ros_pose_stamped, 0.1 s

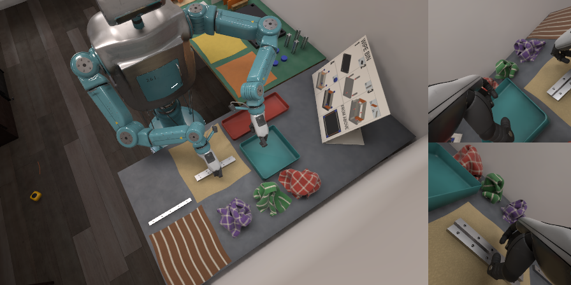R 588 10 789, 1 0 -100, 100 -3 1, 14, tips 17 27 106, 17 67 107, 7 44 74. L 594 223 883, 0 0 -100, -100 8 0, 32, tips 15 -15 109, 15 -79 109, 6 -44 74. Base. Camera 912 -132 1781, -40 19 -90, 51 86 -5
right_pose: {position: {x: 0.5881, y: 0.0102, z: 0.7893}, orientation: {x: 0.718, y: 0.696, z: 0.003, w: 0.001}}
right_gripper: {position: 0.0138}
right_thumb: {thumb_x: 0.0169, thumb_y: 0.0266, thumb_z: 0.1063}
right_index: {index_x: 0.0174, index_y: 0.0670, index_z: 0.1075}
right_middle: {middle_x: 0.0066, middle_y: 0.0438, middle_z: 0.0735}
left_pose: {position: {x: 0.5941, y: 0.2232, z: 0.8828}, orientation: {x: 0.680, y: -0.734, z: -0.001, w: 0.003}}
left_gripper: {position: 0.0317}
left_thumb: {thumb_x: 0.0154, thumb_y: -0.0148, thumb_z: 0.1086}
left_index: {index_x: 0.0155, index_y: -0.0790, index_z: 0.1094}
left_middle: {middle_x: 0.0063, middle_y: -0.0439, middle_z: 0.0738}
base: {forward: 0.0000, left: 0.0000, turn_left: 0.000}

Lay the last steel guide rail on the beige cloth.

right_pose: {position: {x: 0.5952, y: -0.0207, z: 0.8023}, orientation: {x: 0.715, y: 0.699, z: 0.003, w: 0.001}}
right_gripper: {position: 0.0140}
right_thumb: {thumb_x: 0.0166, thumb_y: 0.0263, thumb_z: 0.1063}
right_index: {index_x: 0.0175, index_y: 0.0672, index_z: 0.1074}
right_middle: {middle_x: 0.0066, middle_y: 0.0440, middle_z: 0.0741}
left_pose: {position: {x: 0.5941, y: 0.2230, z: 0.8828}, orientation: {x: 0.680, y: -0.734, z: -0.001, w: 0.002}}
left_thumb: {thumb_x: 0.0153, thumb_y: -0.0147, thumb_z: 0.1086}
left_index: {index_x: 0.0153, index_y: -0.0789, index_z: 0.1094}
left_middle: {middle_x: 0.0063, middle_y: -0.0439, middle_z: 0.0739}
base: {forward: 0.0003, left: 0.0000, turn_left: 0.000}
